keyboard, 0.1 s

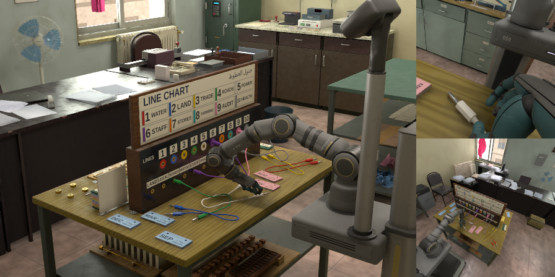R 173 916 2029, 33 86 39, 76 0 -65, 16, tips 14 20 90, 14 60 92, 5 36 63. Base. Camera 942, 0 32 95, 100 1 0

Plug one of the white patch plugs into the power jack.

-
